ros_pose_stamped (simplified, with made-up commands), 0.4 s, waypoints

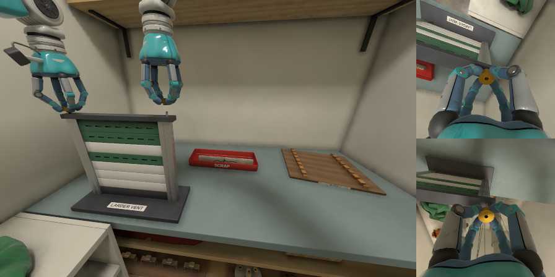R 530 13 332, -1 1 -100, -82 -57 0, 21, tips 0 -17 122, 18 0 122, 0 17 123, -15 0 123. L 620 275 308, 0 1 -100, -72 69 1, 21, tips 0 18 122, 16 0 123, 0 -16 123, -18 0 122. Base. Head -12 21. Camera 168 -19 363, 91 -19 -36, -20 -98 0
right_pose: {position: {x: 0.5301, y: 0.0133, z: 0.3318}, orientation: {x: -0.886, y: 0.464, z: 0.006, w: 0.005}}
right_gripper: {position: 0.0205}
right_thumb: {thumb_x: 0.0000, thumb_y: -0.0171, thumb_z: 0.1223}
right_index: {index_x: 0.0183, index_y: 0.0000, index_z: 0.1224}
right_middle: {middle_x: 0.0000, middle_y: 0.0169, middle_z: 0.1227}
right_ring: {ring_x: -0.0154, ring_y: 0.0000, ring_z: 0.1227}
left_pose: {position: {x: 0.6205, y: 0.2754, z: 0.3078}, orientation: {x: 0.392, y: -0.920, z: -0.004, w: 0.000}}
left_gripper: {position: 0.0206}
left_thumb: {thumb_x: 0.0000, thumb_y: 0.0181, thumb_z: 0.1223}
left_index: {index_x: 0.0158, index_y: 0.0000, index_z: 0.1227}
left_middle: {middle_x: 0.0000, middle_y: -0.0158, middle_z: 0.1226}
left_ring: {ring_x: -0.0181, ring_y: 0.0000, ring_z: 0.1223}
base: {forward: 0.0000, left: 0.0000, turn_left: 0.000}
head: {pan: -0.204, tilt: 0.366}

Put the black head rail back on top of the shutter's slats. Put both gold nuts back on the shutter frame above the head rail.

right_pose: {position: {x: 0.5301, y: 0.0133, z: 0.3138}, orientation: {x: -0.886, y: 0.464, z: 0.001, w: 0.007}}
right_gripper: {position: 0.0061}
right_thumb: {thumb_x: 0.0000, thumb_y: -0.0052, thumb_z: 0.1157}
right_index: {index_x: -0.0009, index_y: 0.0000, index_z: 0.1116}
right_middle: {middle_x: 0.0020, middle_y: -0.0022, middle_z: 0.1127}
right_ring: {ring_x: 0.0016, ring_y: 0.0000, ring_z: 0.1137}
left_pose: {position: {x: 0.6200, y: 0.2753, z: 0.3083}, orientation: {x: 0.392, y: -0.920, z: -0.002, w: -0.003}}
left_gripper: {position: 0.0063}
left_thumb: {thumb_x: 0.0000, thumb_y: 0.0060, thumb_z: 0.1163}
left_index: {index_x: -0.0031, index_y: 0.0010, index_z: 0.1127}
left_middle: {middle_x: -0.0020, middle_y: 0.0011, middle_z: 0.1136}
left_ring: {ring_x: -0.0001, ring_y: 0.0010, ring_z: 0.1133}
base: {forward: 0.0001, left: 0.0000, turn_left: -0.001}
head: {pan: -0.208, tilt: 0.366}
